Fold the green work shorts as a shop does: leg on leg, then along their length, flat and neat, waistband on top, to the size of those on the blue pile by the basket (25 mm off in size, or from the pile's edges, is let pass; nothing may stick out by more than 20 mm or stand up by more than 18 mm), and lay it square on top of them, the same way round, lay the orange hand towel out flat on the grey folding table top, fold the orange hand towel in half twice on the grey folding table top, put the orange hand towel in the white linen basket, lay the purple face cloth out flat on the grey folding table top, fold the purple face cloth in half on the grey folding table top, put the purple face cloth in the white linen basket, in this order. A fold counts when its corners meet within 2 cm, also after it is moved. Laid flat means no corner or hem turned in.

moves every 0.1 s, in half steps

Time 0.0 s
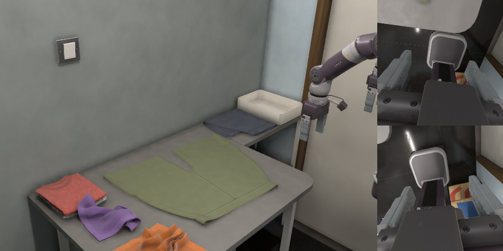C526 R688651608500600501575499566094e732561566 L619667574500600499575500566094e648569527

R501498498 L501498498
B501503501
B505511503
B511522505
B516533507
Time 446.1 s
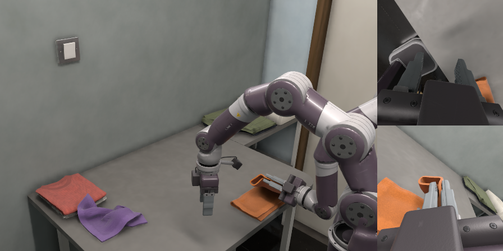C526 R575699551429500570547426548009e616631510 L520690493500600500490500600055e562585464

hold
hold
hold
R498500499504500498500
R493502496505500497500 L500494500
R488504492505500494500 L500490500
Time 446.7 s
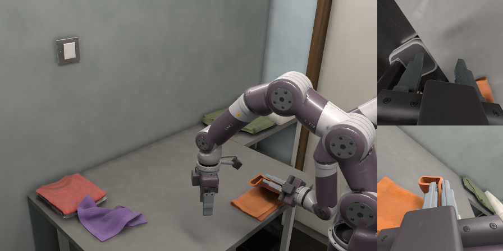C526 R574699551429500570546424546009e615631510 L520689494500600500490500600055e562585464

R485506490507500492500 L500488500
R482508490508500491500 L502488501
R482510490509500489500 L502488501
R482510487509498489500 L499486502
R482510487511498491500 L499484502
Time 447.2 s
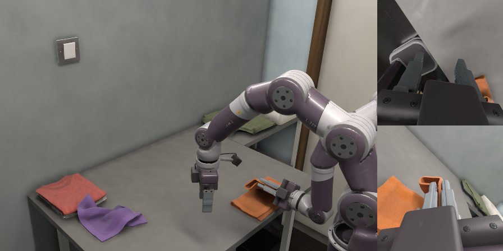C526 R569702548428500570540418541009e613634507 L519687494500600500490500600055e563584464

R485510490512500489500 L502484501
R485510490512500489500 L502486501
R485510490510500488500 L500486503
R488510490510500488500 L499484502
R489510491512500489500 L502484501
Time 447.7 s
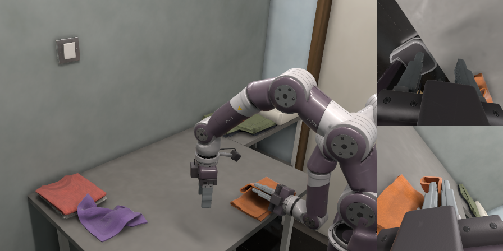C526 R565705546429500570531411532009e611637504 L519683494500600500490500600055e564583463

R489510491513500488500 L502486501
R489508491512500486500 L502486501
R491508492512500486500 L502484501
R491510492513498488500 L502482501
R491512492513498488500 L500482503
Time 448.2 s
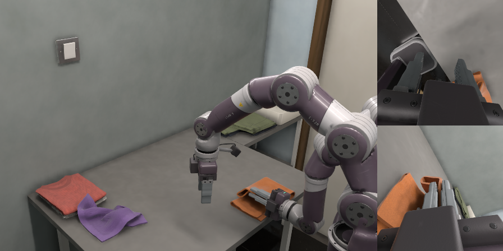C526 R561708543428500570521405521009e610640502 L518679495500600500490500600055e565581463

R494512492513500488500 L500482503
R495514490512500486500 L500480503
R495514490512500486500 L500476503
R495516490515500486500 L500474503
R497516492513500488500 L500472503
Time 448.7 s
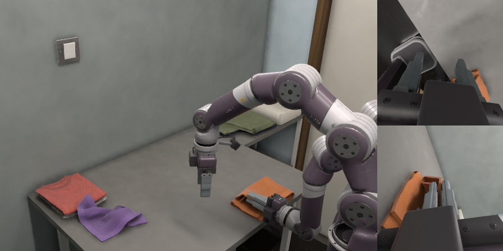C526 R559712541428500570509401509009e609645500 L518674496500600500490500600055e566579462

R499516492510500488500 L499472504
R501514493509500489500 L499472504
R501512496508500494500 L499474504
R501510496505500494500 L499474504
R501508496504500495500 L500478503
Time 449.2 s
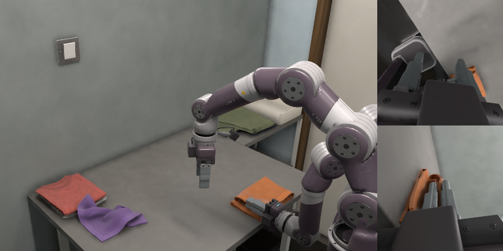C526 R559716539429500570502400502009e608648498 L517667497500600500490500600055e567577461

R503506497504500495500 L502484501
R503502500 L503492500
Le499490502
hold
hold
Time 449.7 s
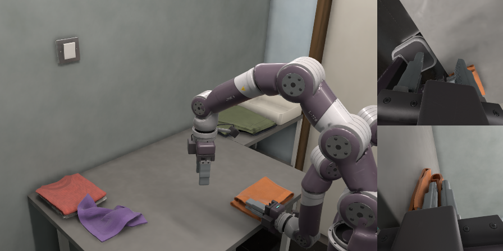C526 R559718539429500570500400500009e608649498 L517665497500600500490500600055e567575462

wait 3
L504498501
L507498501
hold
L504496501
hold
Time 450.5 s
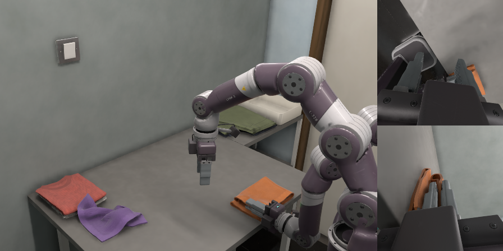C526 R559718539429500570500400500009e608649498 L517665497500600500490500600055e567575462

hold
R503496500
R503494500500500500510
R503492500500500500508
R503492500502500501506
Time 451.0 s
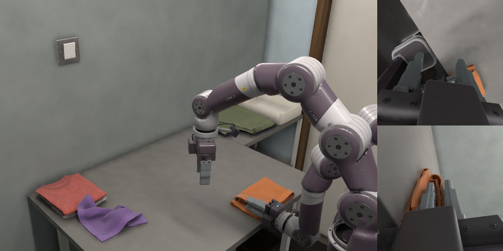C526 R559716539428500570500400500017e608648498 L517665497500600500490500600055e567575462

R503492500
R502492501500500500500
hold
hold
hold
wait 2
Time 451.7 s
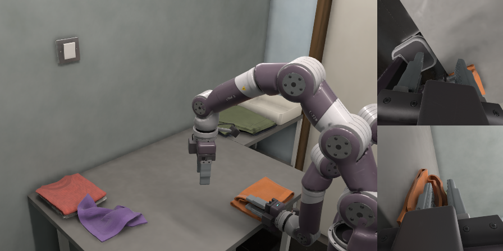C526 R559716539428500570500400500025e608648498 L517665497500600500490500600055e567575462

R492498488
R481496479
R477496475
R478496473
R484498473
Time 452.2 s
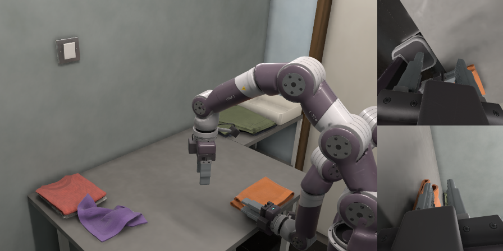C526 R553715533429500570500400500025e607648494 L517665497500600500490500600055e567575462

R486496470
R489494467
R493496468
R499498480
R501498493
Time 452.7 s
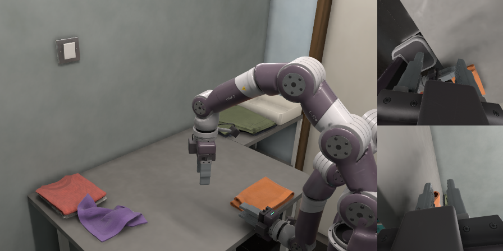C526 R551715526429500570500400500025e607648488 L517665497500600500490500600055e567575462

hold
hold
R503496500
R503488500e500492500 L503490500e500492500
R503476500e502478501 L503474500e499478502
R503460500e500464500 L503458500e500464500
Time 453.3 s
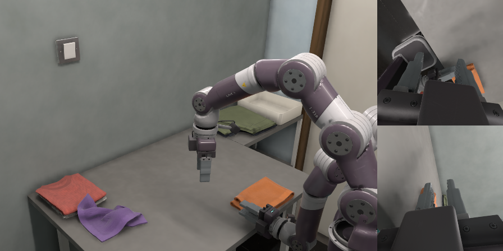C526 R551711526428500570500400500025e608645488 L517662497501600500490500600055e567573462

R503448500e500452500 L503448500e500454500
R503444500e499446502 L503444500e501448498
R503448500e499450502 L503448500e500452500
R502454501e500456500 L503454500e499456502
R502454501e500458500 L503454500e500458500
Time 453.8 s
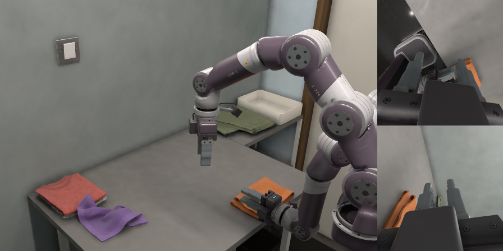C526 R551698526428500570500400500025e607632488 L517648497500600500490500600055e568560462

R503454500e500456500 L503452500e500456500
R503456500e500458500 L504454501e499458502
R503466500e500470500 L504466501e496466502
R503482500e502484501 L503482500e496482502
Re500496500 Le497494500
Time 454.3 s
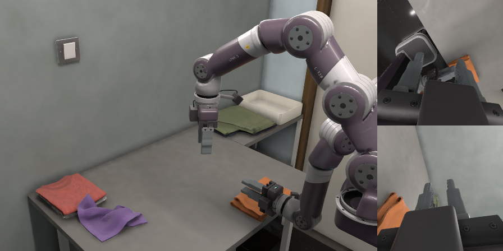C526 R551690526428500570500400500025e608623488 L517640497500600500490500600055e567550462

hold
hold
R509496505496500505500 L506500502
R514496512492500509500 L507504504500502500500
R520496517488500514500 L510508506
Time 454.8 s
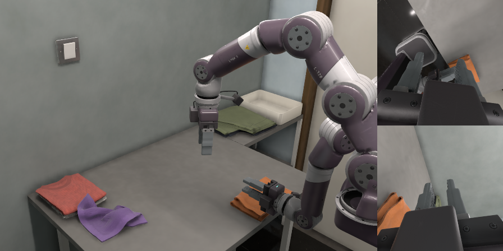C526 R553690528428500570504400504025e608623489 L517641498501600500491500600055e567550462

R524496521484500515503 L512510510500502500503
R529496525482500518500 L514514512499504502500
R530496529479500521500 L515516513500504503503
R530498529478500523500 L515516513502504501500
R529496528479500524503 L515516513500506500500
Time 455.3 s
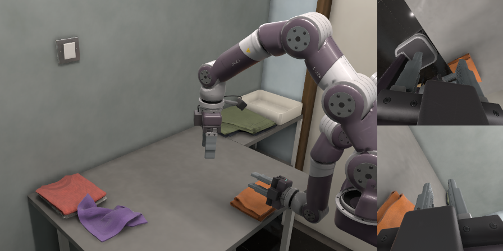C526 R560689535428500570522405523031e609621494 L520646501500600500494500600060e567551464

R529496525480500523500 L515516510500506500500
R527498524479500521500 L515514510500504500500
R527498524479500521500 L515514510500504500500
R527498524479500521503 L514514512500506500503
R524498524478500523500 L512512510500506500500
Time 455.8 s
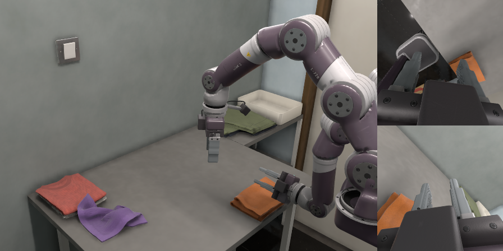C526 R566689542428500569540418541034e611621500 L523650504500600500499500600063e567553467

R523498522478502523500 L512512510502506501500
R523500520479502521500 L513512509502506501500
R523500520479500521503 L513512509500506500500
R523500520479500521500 L513512509500506500500
R524500521479500521500 L514512512500506500503
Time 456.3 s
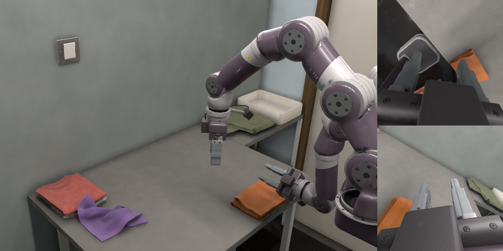C526 R572690547429500570555438556037e614621506 L526654507500600500505500600065e567554469

R524500521478500523500 L514512512500506500500
R523500520478500523504 L514514512500508500500
R524500518479500521500 L514514512500508500500
R526500519479500521500 L516514512500506500500
R526500519479500521500 L518514513502508501500
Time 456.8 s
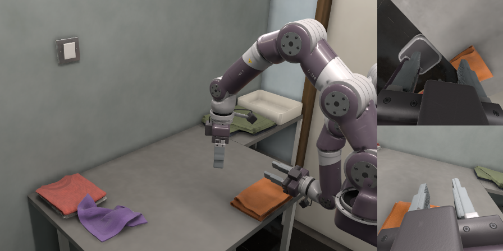C526 R578690553428500570565463567041e617622512 L530659510500600500511500599066e568556472

R526500519477500520503 L517514514502508501500
R526500519477500520500 L517514514500508500500
R526500519477502520500 L518514516500508500503
R527502518476502519500 L520516517500508500500
R528502519476502519503 L520516517500508500500
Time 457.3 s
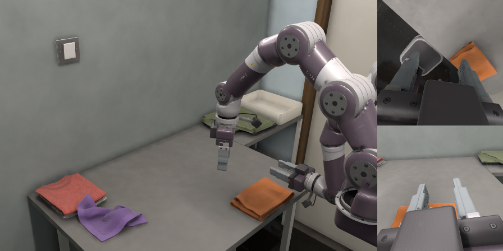C526 R584691559429503570569490571047e620621519 L534663515500600499519501598069e568558476

R526502519475502520500 L520514517500508500500
R527502518475502520500 L520514517500508500500
R527502518476500519500 L521516518501510498500
R527502518476500519503 L521518518503510500500
R527504518476502519500 L521518518502510501500
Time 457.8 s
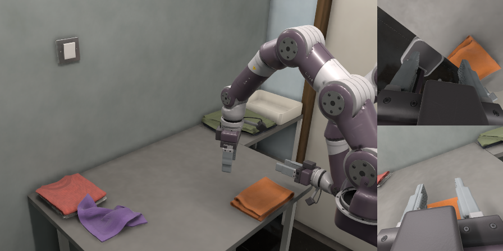C526 R591692564429507570569520569050e625620527 L539668520500600500528500596069e569561480

R527504518476504519500 L523516517500508500503
R530504518476504519500 L523516517500508500500
R530504518476502519503 L523518520500510500500
R529504515476502519500 L523518520500510500500
R529506515476504519500 L524518518500510500503
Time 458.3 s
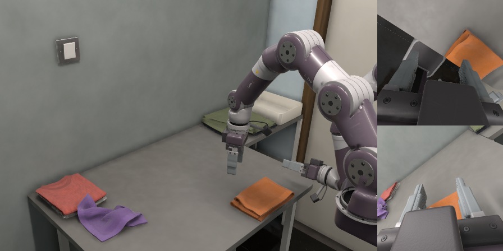C526 R599693569429511569565546560053e631620535 L544673525500600499536501593075e571565485

R532508515476504519500 L524518518502510501500
R534508513474504517503 L524518518503510500500
R535508512474504517500 L524518518501510498500
R535508509476504519500 L526518519500510500503
R535510509476506519500 L527520521500510500500
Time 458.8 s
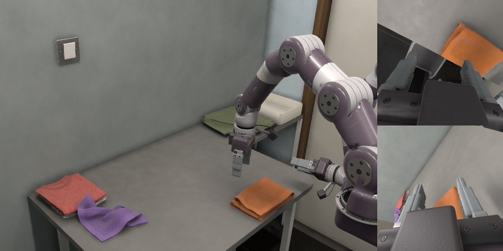C526 R608696573429515569558569544056e640620543 L551679531500600500544500590078e574569490

R535512509476506516503 L527520521500510500500
R536512507476506516500 L526520522500510500500
R534510506474506517500 L527522521501510498500
R534512506474506517500 L529524522503512500500
R533514505476506516504 L530526523502512501503
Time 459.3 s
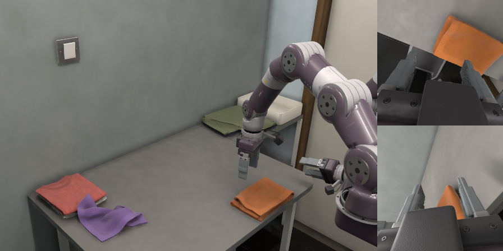C526 R617700576430521569548585522063e651621549 L558685537500600500553500585078e577574496

R536516502476506516500 L530526526500510500500
R535518499476506516500 L532528527500512500500
R537518497476508516500 L533530529501512498500
R536522494474508515505 L535532530503512500500
R536524492474508515500 L536532531502512501500
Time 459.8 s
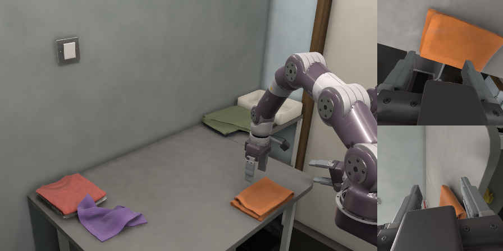C526 R627706576431528567536593498068e664623554 L567694546500600500562500578081e582583502

R538524493474508515500 L536534531500512500500
R536522492475508513500 L534532532501512498500
R531520492480508511500 L529530528501510498500
R523516491485506508500 L523522520503508500500
R517512493488504505503 L518516513502506501500
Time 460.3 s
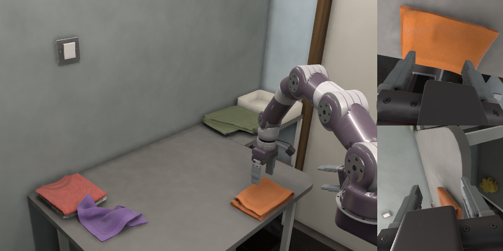C526 R636712574433534566525594478070e676626555 L574702554500600500569500572081e586592508

R510506495 L510508506
hold
L500498497501500498500
hold
hold
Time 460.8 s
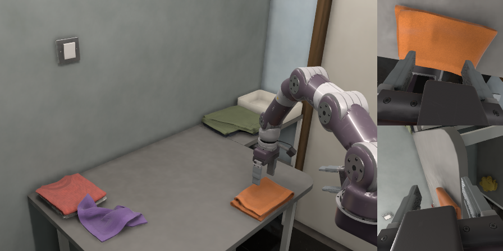C526 R636712574433535566525594476071e678627555 L575703554500600500570500572081e587594508

hold
hold
hold
R498498496 L495498496
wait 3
L502508494
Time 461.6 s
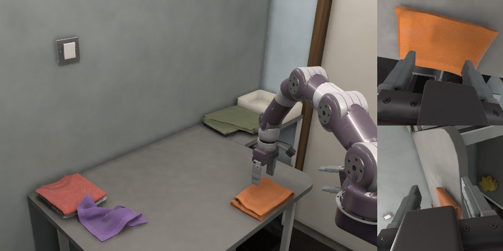C526 R636712574433535566525594476071e678627555 L575703554500600500570500572081e587594508

L506522490
L509538489
L509548489
L506554490
L504554493
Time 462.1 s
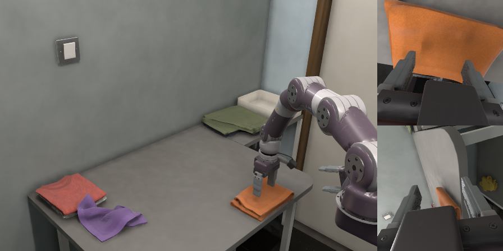C526 R636712574433535566525594476071e678627555 L577715552500600500570500572081e587601510

L501544496
L501530498
L500514497
hold
hold
hold
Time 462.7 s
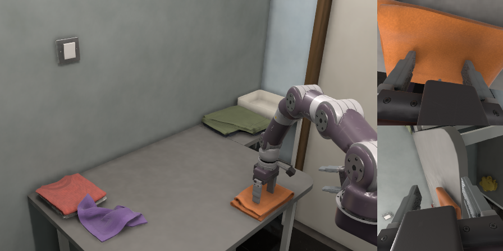C526 R636712574433535566525594476071e678627555 L577721552500600500570500572081e587608511

hold
L501500498
hold
L500502497
hold
L500502497
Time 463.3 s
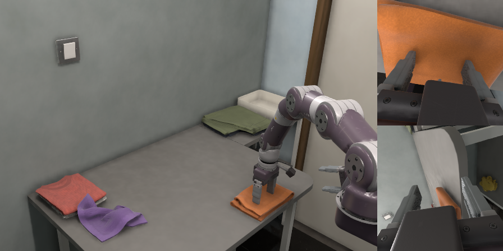C526 R636712574433535566525594476071e678627555 L577722552500600500570500572081e587608511

hold
L500500497
L500500497
L500502497
L501502498
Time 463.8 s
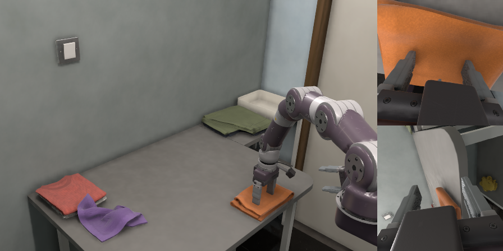C526 R636712574433535566525594476071e678627555 L577722552500600500570500572081e587609511

hold
hold
hold
L498498499500498500500
L497500500500496500500
L495500503500492500500
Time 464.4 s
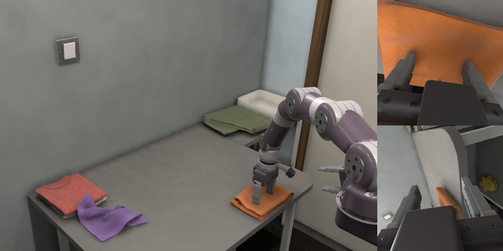C526 R636712574433535566525594476071e678627555 L577723552500600500568500573081e587610511

L492500506500488500500
L491500508500486500500
L491500508500484500500
L491500508500482500500
L489500509503482500500
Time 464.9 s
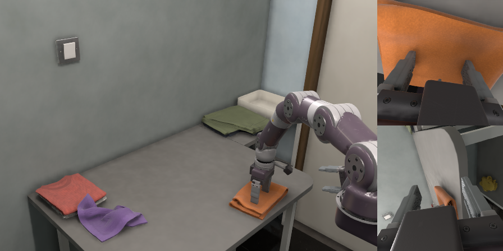C526 R636712574433535566525594476071e678627555 L574723555500600499557501582081e586613511

L491500508503482500500
L491500508500482500500
L492500506500482500500
L492500506500482500500
L492500506500482500500
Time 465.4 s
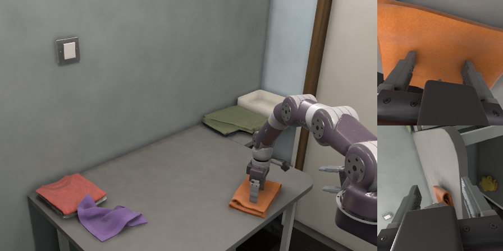C526 R636712574433535566525594476071e678627555 L572723557500600499542500591081e585615511

L493500505500482500500
L496500505502482501500
L496502505502482501500
L496500505501482498500
L495500503501482498500
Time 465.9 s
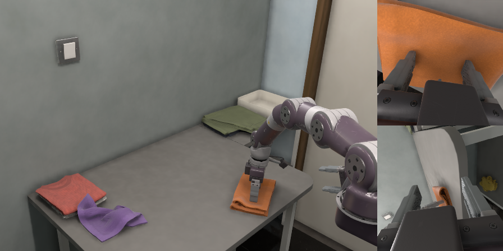C526 R636712574433535566525594476071e678627555 L570723559500600500526500597081e584618511

L495500503500482500500
L496500505500482500500
L497502503500482500500
L497500503500482500500
L499500504502482501500
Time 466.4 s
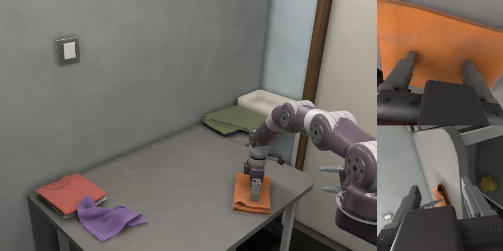C526 R636712574433535566525594476071e678627555 L569723561500600499510501600081e584620511

L499500504502482501500
L499500504501482498500
L499502502501482498500
L499502502500482500500
L500500503500482500500
